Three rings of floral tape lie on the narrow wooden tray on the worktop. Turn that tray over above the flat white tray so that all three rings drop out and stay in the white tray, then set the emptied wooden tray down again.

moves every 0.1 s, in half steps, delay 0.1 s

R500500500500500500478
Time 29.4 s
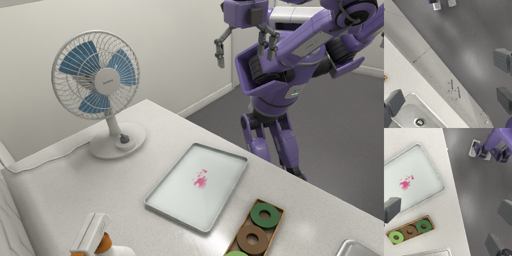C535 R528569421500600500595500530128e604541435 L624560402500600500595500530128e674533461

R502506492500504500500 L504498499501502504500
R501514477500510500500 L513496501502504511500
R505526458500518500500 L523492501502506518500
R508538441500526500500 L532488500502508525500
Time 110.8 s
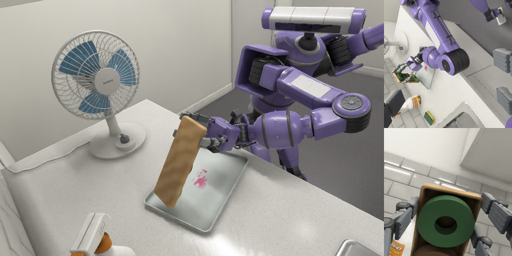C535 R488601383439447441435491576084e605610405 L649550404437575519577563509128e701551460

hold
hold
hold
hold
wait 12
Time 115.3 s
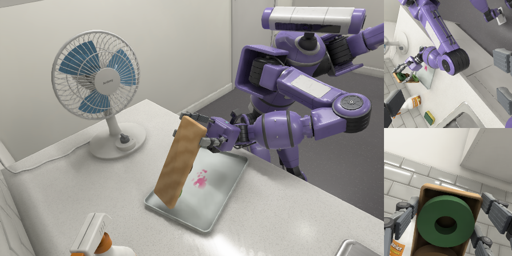C535 R488601383439447441435491576084e605610405 L649550404437575519577563509128e701551460

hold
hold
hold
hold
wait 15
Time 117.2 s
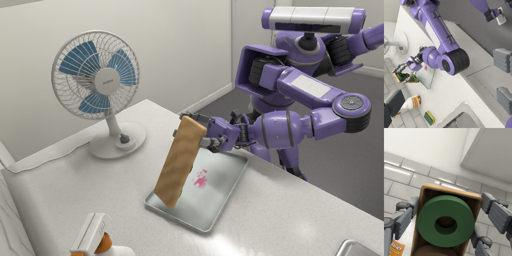C535 R488601383439447441435491576084e605610405 L649550404437575519577563509128e701551460

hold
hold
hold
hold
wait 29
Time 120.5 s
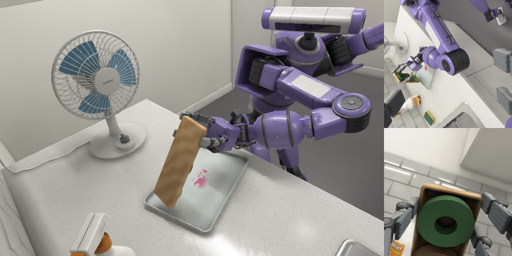C535 R488601383439447441435491576084e605610405 L649550404437575519577563509128e701551460

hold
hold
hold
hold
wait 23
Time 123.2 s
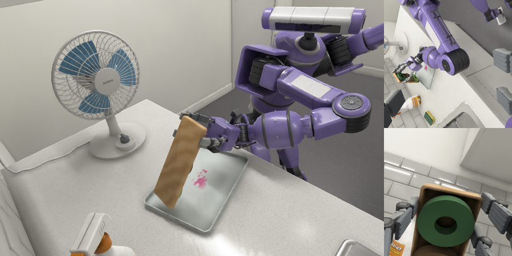C535 R488601383439447441435491576084e605610405 L649550404437575519577563509128e701551460

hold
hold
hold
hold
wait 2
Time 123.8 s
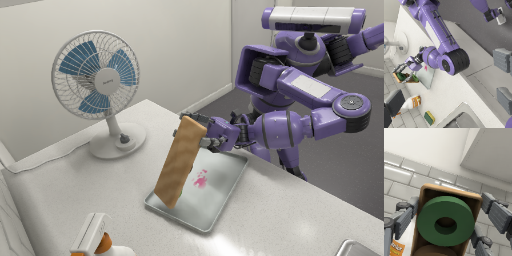C535 R488601383439447441435491576084e605610405 L649550404437575519577563509128e701551460

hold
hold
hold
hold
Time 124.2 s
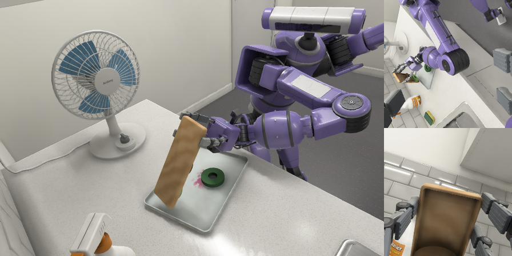C535 R488601383439447441435491576084e605610405 L649550404437575519577563509128e701551460

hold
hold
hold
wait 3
R491500501
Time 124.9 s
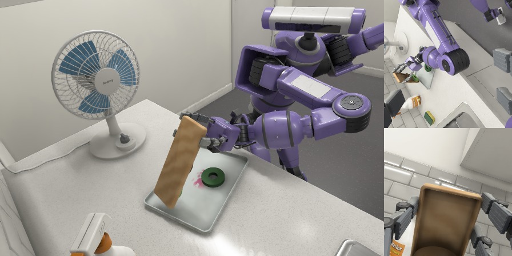C535 R488601383439447441435491576084e605610405 L649550404437575519577563509128e701551460

R482500502
R477500501
R478498503
R479500505
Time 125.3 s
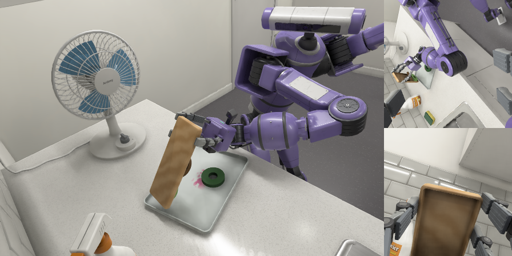C535 R484601383439447441435491575084e602612403 L649550403437575519577563509128e702551460

R482500502e479500490
R488500501
hold
hold
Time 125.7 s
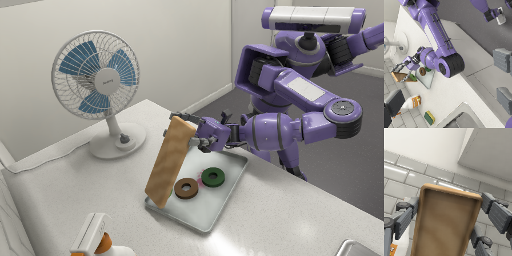C535 R481601384439447441435491575084e598612401 L649549404437575519577563509128e702551460

hold
hold
hold
hold
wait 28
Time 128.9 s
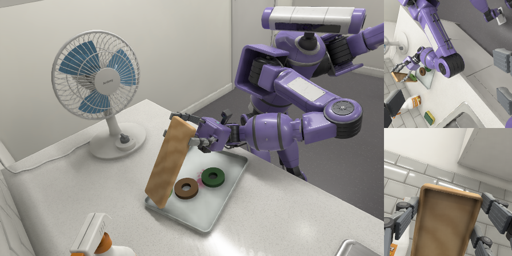C535 R481601384439447441435491576084e598612401 L649550404437575519577563509128e702551460

hold
hold
hold
hold
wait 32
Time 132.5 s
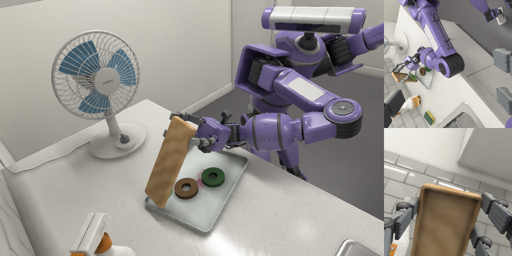C535 R481601384439447441435491576084e598612401 L649550404437575519577563509128e702551460

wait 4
R514500493
R529500485
R540498480
R543498478e546482525
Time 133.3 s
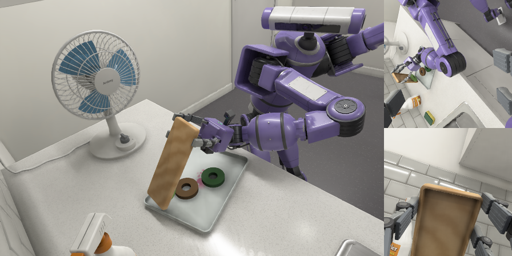C535 R484601382439447441435491576084e602611403 L649550404437575519577563509128e702551460

R544500475e544482526
R545500474e544488528
R545500474e544486528
R544498475e538484527
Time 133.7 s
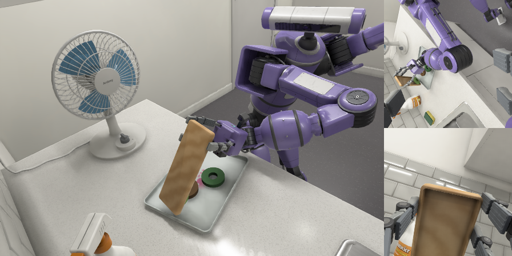C535 R494601377439447441435492576084e612608409 L649550404437575519577563509128e702551460

R535498481e525474519
R526500485e511462509
R513500491e502474503
Re500490500
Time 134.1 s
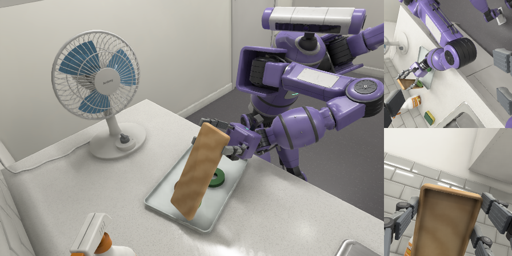C535 R502601373439447442435492576084e618602413 L649549404437575519577563509128e701551460

R500500500
hold
hold
hold
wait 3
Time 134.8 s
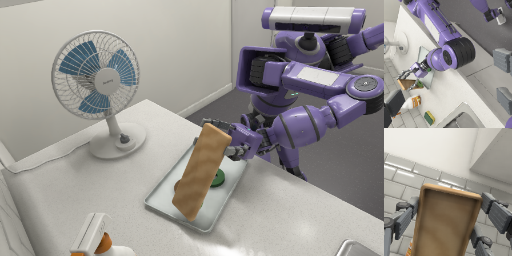C535 R502601372439447441435491576084e618601413 L649550404437575519577563509128e701551460

hold
hold
hold
hold
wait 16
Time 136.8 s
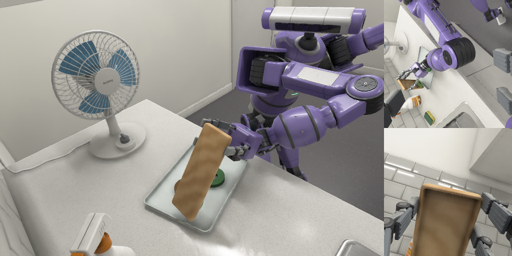C535 R502601372439447441435491576084e618601413 L649550404437575519577563509128e701551460

hold
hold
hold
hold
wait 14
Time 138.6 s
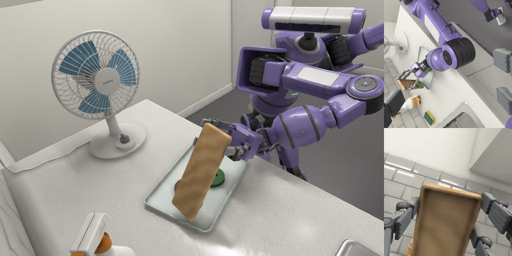C535 R502601372439447441435491576084e618601413 L649550404437575519577563509128e701551460

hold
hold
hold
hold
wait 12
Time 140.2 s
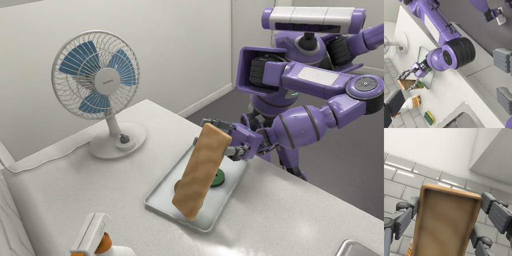C535 R502601372439447441435491576084e618601413 L649550404437575519577563509128e701551460

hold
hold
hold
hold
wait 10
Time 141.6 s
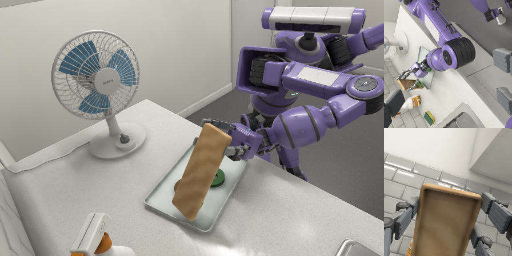C535 R502601372439447441435491576084e618601413 L649550404437575519577563509128e701551460

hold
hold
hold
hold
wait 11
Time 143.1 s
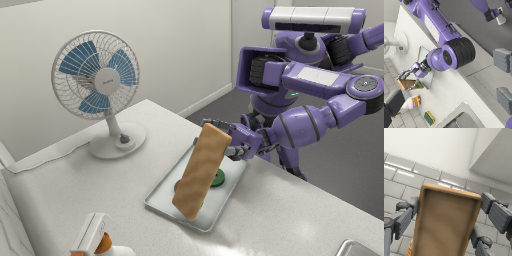C535 R502601372439447441435491576084e618601413 L649550404437575519577563509128e701551460

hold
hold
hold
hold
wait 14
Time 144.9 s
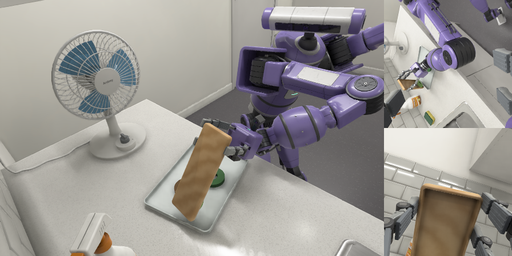C535 R502601372439447441435491576084e618601413 L649550404437575519577563509128e701551460

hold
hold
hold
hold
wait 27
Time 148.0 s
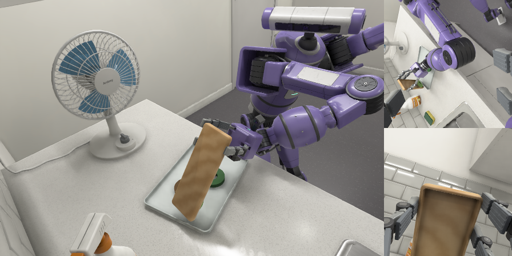C535 R502601372439447441435491576084e618601413 L649550404437575519577563509128e701551460

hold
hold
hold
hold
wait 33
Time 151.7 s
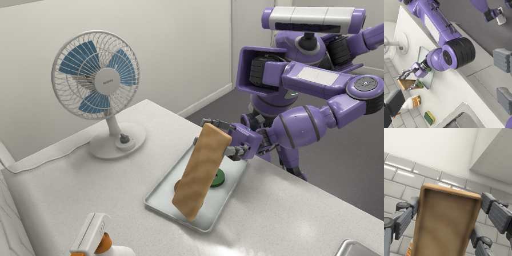C535 R502601372439447441435491576084e618601413 L649550404437575519577563509128e701551460

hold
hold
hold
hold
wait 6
